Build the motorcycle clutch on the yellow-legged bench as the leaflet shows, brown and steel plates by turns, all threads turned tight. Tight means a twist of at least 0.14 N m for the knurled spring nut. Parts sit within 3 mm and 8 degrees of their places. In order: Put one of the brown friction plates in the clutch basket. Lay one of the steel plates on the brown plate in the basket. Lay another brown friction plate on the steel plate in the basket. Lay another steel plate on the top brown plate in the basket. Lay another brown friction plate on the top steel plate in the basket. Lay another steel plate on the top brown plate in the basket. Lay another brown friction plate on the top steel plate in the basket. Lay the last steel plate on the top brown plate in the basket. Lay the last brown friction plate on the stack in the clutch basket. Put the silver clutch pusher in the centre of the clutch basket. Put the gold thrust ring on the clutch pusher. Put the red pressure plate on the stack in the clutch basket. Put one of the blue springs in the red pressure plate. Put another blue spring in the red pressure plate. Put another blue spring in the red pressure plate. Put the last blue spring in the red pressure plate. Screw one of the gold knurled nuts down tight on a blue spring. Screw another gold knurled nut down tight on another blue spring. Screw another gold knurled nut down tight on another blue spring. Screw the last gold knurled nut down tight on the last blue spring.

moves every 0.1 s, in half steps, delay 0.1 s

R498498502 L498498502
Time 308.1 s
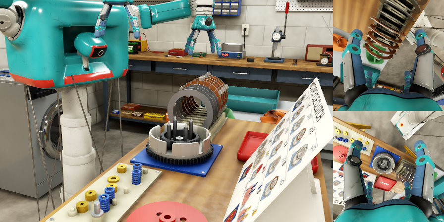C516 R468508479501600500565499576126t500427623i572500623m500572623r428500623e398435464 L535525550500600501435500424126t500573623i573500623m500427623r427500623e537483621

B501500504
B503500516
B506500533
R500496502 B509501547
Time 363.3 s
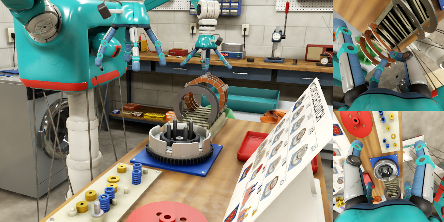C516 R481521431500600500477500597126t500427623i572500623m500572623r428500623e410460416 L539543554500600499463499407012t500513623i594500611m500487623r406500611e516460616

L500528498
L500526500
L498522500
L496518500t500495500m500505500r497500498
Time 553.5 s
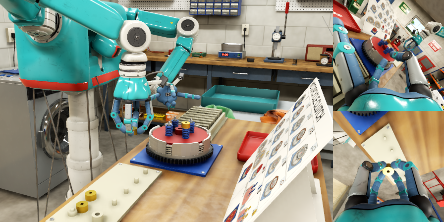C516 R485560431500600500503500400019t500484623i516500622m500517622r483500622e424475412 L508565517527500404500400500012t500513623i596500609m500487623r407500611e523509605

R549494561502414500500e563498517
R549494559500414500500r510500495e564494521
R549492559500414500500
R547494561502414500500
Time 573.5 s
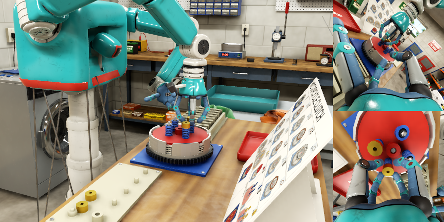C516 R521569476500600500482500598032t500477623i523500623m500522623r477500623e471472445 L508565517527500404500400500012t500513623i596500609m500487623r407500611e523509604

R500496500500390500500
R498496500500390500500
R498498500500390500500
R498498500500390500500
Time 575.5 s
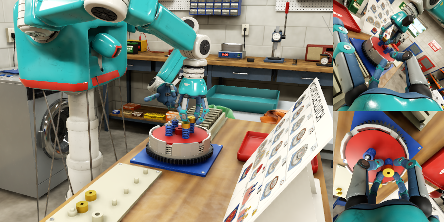C516 R520569477500600500593500464033t500477623i523500623m500523623r479500623e468487435 L508565517527500404500400500012t500513623i596500609m500487623r407500611e523509605

R500498498500430500500r504500500
R498498500500474500500t500504501i494500500m500495500r505500500
R496496500500524500500t500504500i494500499m500495500r505500500
R498496500500566500500t500505500i494500500m500495500r501500500
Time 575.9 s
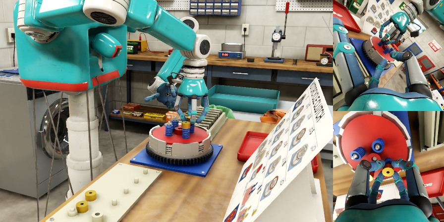C516 R521569476500600500600500499024t500481623i518500624m500518623r482500624e467487435 L508565517527500404500400500012t500513623i596500609m500487623r407500611e523509604

R498498502500594500500t500506500i499500500m500499500e502488506
R498498502498606500500t500504498i493500497m500494497r507500497
R498498500498610500500t500508495i487500492m500487493r515500493
R500498500500610498500t500511493i481500489m500481489r520500489
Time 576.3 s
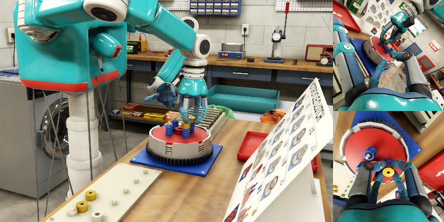C516 R520569476499600500576500435021t500483624i516500624m500518624r482500624e468485436 L508565517527500404500400500012t500513623i596500609m500487623r407500611e523509605

R498498500500610498500i482500490m500482490r519500490
R498496500498610498500i483500491m500483491r518500491e502488506
R498496500498610500500t500510495
R498496500500610500500
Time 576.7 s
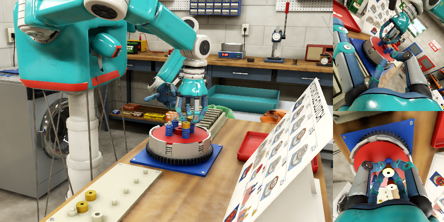C516 R521569476500600500503500400019t500484623i516500623m500516623r483500623e468483437 L509565517527500404500400500012t500513623i596500609m500487623r407500611e523509605

R498496500500610498500e503484508
R498496502498610498500
R498496502498610500500
R498496502500610500500
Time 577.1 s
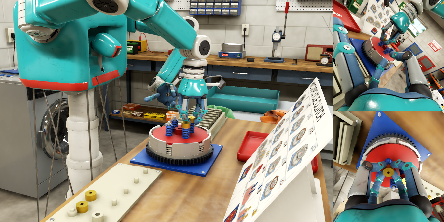C516 R521569476500600500428500431019t500484623i516500623m500516623r484500623e469481439 L508565517527500404500400500012t500513623i596500609m500487623r407500611e523509604

R498496502500610498500
R498496502498610498500e503480512
R498496502498610500500
R498496502500610500500
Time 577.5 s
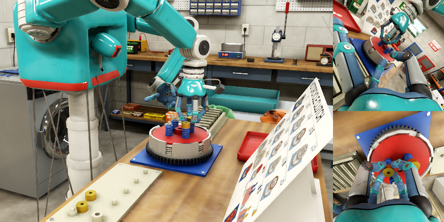C516 R521569476500600500400500507019t500484623i516500623m500516623r484500623e470477441 L508565517527500404500400500012t500513623i596500609m500487623r407500611e523509604

R498496502500610498500
R498496502498610498500
R498496502498610500500e508480521
R498496502500610500500
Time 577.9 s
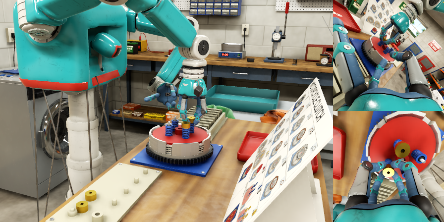C516 R520569476500600500438501578019t500484623i516500623m500516623r484500623e470474444 L508565517527500404500400500012t500513623i596500609m500487623r407500611e523509604

R498496502500610500500
R498496502500610500500
R500496502500610500500t500509495i484501492m500485492r516501492
R500496502498600500500t500504498i493500497m500493497r507500497
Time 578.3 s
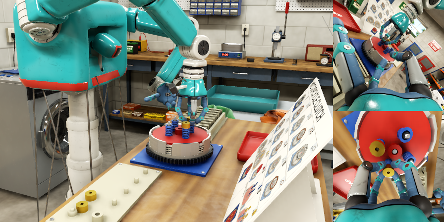C516 R520569476500600500516500599019t500484623i516500623m500516623r484500623e471470448 L508565517527500404500400500012t500513623i596500609m500487623r407500611e523509604

R498496502498586500500t500499500i501500500m500501500r499500500
R498496502500556498500t500498500i502500500m500502500r498500500
R498498502500522500500t500498500i503500500m500503500r497500500
R498498500500504500500t500497500i503500500m500504500r497500500
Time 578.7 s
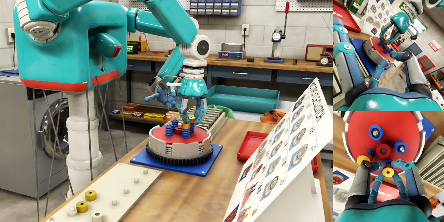C516 R521569476500600500564500577024t500481623i518500624m500518623r481500624e472468451 L508565517527500404500400500012t500513623i596500609m500487623r407500611e523509604

Rt500496500i505500500m500505500r496500500
Rt500496500
R498496500500496500500t500498500
R498498500500470500500
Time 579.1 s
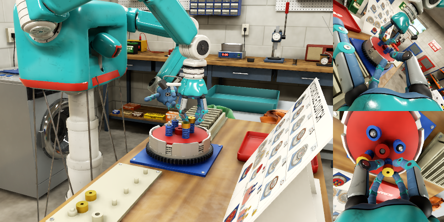C516 R521569476500600500564500577032t500477623i522500624m500522623r478500623e472468450 L508565517527500404500400500012t500513623i596500609m500487623r407500611e523509604

R498498500500440500500
R498496500500416500500
R498496500500402500500
R498498500500398500500
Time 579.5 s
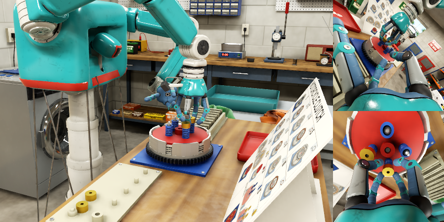C516 R521569476500600500520500598033t500477623i523500624m500523623r477500623e471471447 L508565517527500404500400500012t500513623i596500609m500487623r407500611e523509605

R498498500500396500500
R498496500500396500500
R498498500500396500500
R498498500500396500500e497514488
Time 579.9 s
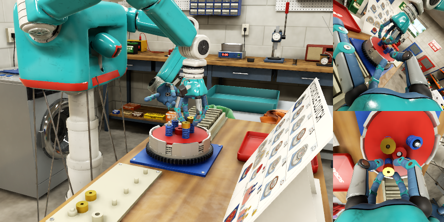C516 R521569476501600500445500583033t500477623i523500624m500523623r477500623e470475443 L508565517527500404500400500012t500513623i596500609m500487623r407500611e523509604

R498496500500396502500
R500496500502396502500
R500498496502396500500
R500500496500396500500i503500500
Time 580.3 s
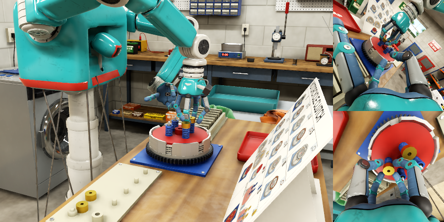C516 R521569476500600500402500520033t500477623i521500623m500523623r477500623e469478440 L508565517527500404500400500012t500513623i596500609m500487623r407500611e523509604

R498498502500396500500e500510496
R498496504502396500500
R498496502502396500500
R498498498500396500500i499500500
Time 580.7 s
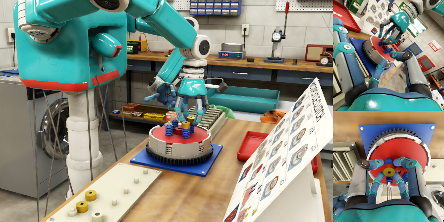C516 R520569477500600500417500444033t500477623i524500623m500523623r477500623e469481438 L508565517527500404500400500012t500513623i596500609m500487623r407500611e523509605

R498496498500396500500
R498496502500396500500
R502498498500396500500m500502501e500506498
R500500498502396502500
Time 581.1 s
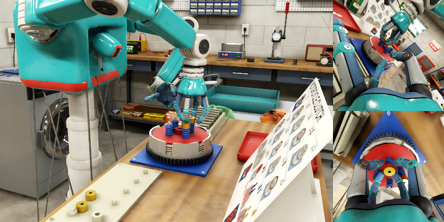C516 R521569477500600500481500402032t500477623i523500623m500522622r477500623e468483437 L508565517527500404500400500012t500513623i596500609m500487623r407500611e523509605

R498498500502396502500
R496496500500396500500
R498496500500396500500
R498498500500396500500
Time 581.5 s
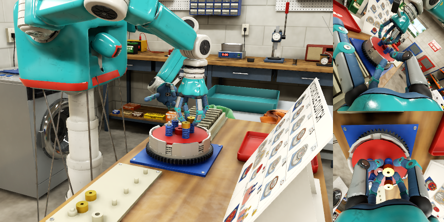C516 R520569476500600500556500417033t500477623i523500623m500523623r477500623e468486436 L508565517527500404500400500012t500513623i596500609m500487623r407500611e523509604

R500498502502396500500e500502500
R498496502502396500500
R500496498500400500500t500504500i496500500m500495500r503500500
R500498496500418500500t500505500r504500500
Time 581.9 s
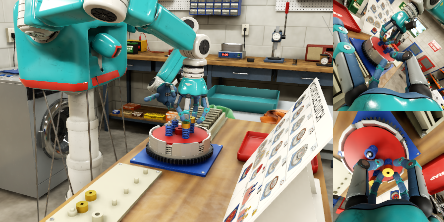C516 R520569477500600500598500481033t500477623i523500623m500523623r478500623e468487435 L508565517527500404500400500012t500513623i596500609m500487623r407500611e523509605

R498498500500446500500t500505500i495500500m500494500r505500500
R498498502500492500500t500505500i495500500m500494500r505500500
R498496502500534500500t500505500i495500500m500494500r505500500
R498496500500572500500t500501500i495500500m500499500r500500499
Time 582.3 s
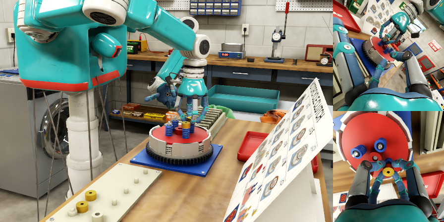C516 R521569476500600500600500505022t500482624i518500623m500517624r482500624e467488435 L508565517527500404500400500012t500513623i596500609m500487623r407500611e523509605

R498498500500596500500t500504498i495500498m500494497r506500497
R498498500500606500500t500509495i489500494m500487493r513500493e502486506
R498498500498606500500t500510495i487500493m500485492r515500493
R498496502498606498500
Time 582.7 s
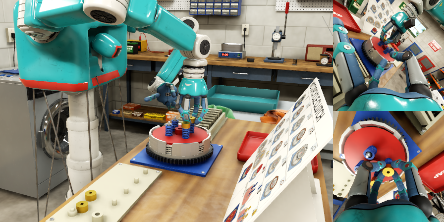C516 R521569476499600500579501439020t500483623i516500623m500516623r483500623e468485436 L508565517527500404500400500012t500513623i596500609m500487623r407500611e523509605

R498496502500606498500i488500494
R498496500500608500500
R498496502500608500500t500508496r513500494
R498496502498606498500e503484508
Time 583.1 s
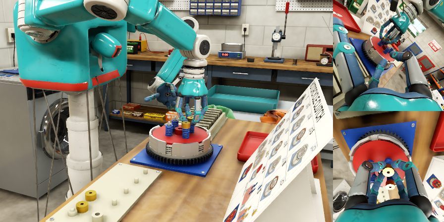C516 R521569476499600500510501401019t500484623i516500623m500516623r483500623e468484436 L508565517527500404500400500012t500513623i596500609m500487623r407500611e523509604

R498494502498606498500
R498496502500606500500t500509496m500485493r514500494
R498496502500606500500t500508496m500486493r513500494
R498494502500608498500t500509495i486500493m500484492r515500493
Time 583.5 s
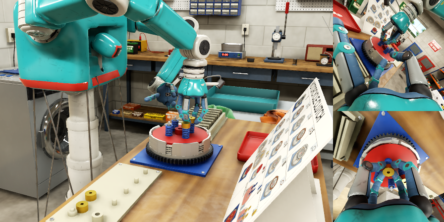C516 R521569476500600501436500423019t500484623i516500623m500516623r483500623e469482438 L508565517527500404500400500012t500513623i596500609m500487623r407500611e523509604

R498496502498608498500t500508496i488500494m500486493r513500494e503482510
R498496502498606500500t500509496i487500493m500485493r514500494
R498494502500606500500t500508496i488500494m500486493r513500494
R498494502500608498500t500509495i486500492m500484492r514500493
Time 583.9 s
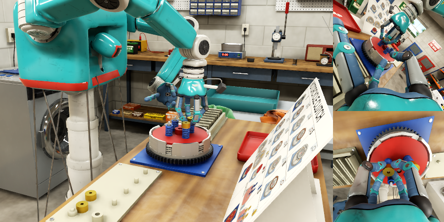C516 R520569476500600500400500494019t500484623i516500623m500516623r484500623e469479440 L508565517527500404500400500012t500513623i596500609m500487623r407500611e523509604

R498494502500608498500t500511495i484500491m500483491r516500492e505480516
R498494502500606500500i483500491m500482490r517500491
R500494502498606500500
R500494502498608500500t500512494m500481490
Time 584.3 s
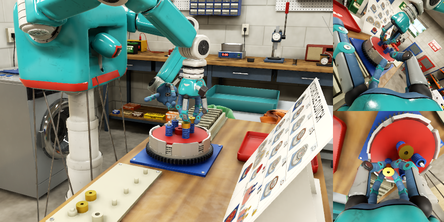C516 R520569476500600500433500575019t500483623i516500623m500516623r484500623e470475443 L508565517527500404500400500012t500513623i596500609m500487623r407500611e523509604

R498494502500608500500i482500490
R498496500500608500500
R498496500498606500500
R498496500498594500500
